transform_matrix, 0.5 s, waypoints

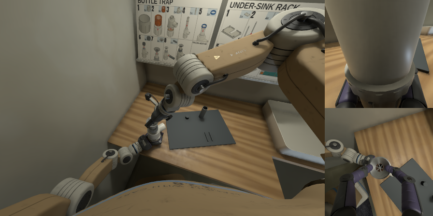R 369 4 213, 27 36 -89, 73 -68 -6, 28, tips 0 -23 146, 0 22 146. L 398 -37 27, 50 -86 -6, -87 -50 0, 1, tips 0 14 140, 0 -4 141. Base. Camera 91 -9 638, 63 -8 -77, -12 -99 0
right matrix: 0.630 0.727 0.274 0.369 0.631 -0.685 0.364 0.004 0.453 -0.056 -0.890 0.213; gripper: 0.028; thumb: 0.000 -0.023 0.146; index: 0.000 0.022 0.146
left matrix: 0.032 -0.865 0.500 0.398 -0.051 -0.501 -0.864 -0.037 0.998 0.002 -0.061 0.027; gripper: 0.001; thumb: 0.000 0.014 0.140; index: 0.000 -0.004 0.141
base: 0.000 0.000 0.000

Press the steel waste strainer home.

right matrix: 0.628 0.727 0.277 0.370 0.633 -0.685 0.360 0.004 0.452 -0.051 -0.891 0.212; gripper: 0.039; thumb: 0.000 -0.030 0.146; index: 0.000 0.031 0.146
left matrix: 0.034 -0.865 0.501 0.399 -0.053 -0.502 -0.863 -0.037 0.998 0.003 -0.063 0.026; gripper: 0.000; thumb: 0.000 -0.006 0.129; index: 0.000 0.010 0.135
